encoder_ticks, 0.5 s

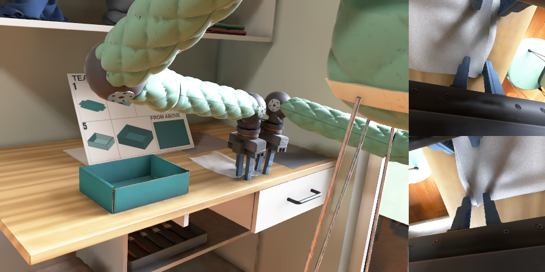R joints -8 30 -3 113 37 -95 -69, 546 -384 814, 6 15 -99, 99 -12 4, 22. L joints 58 0 -101 86 55 -75 -5, 556 -296 814, 4 -6 -100, -99 13 -5, 24. Torso joints 884. Base. Camera -83 670 1221, 62 -74 -25, -75 -65 7
1958,2391,2015,3331,2471,967,1268,22,2709,2047,903,3021,2679,1192,1993,24,884,0,0,2048

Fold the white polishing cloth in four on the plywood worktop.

1962,2385,2018,3327,2461,973,1261,21,2710,2047,904,3016,2676,1196,1990,22,885,0,0,2048
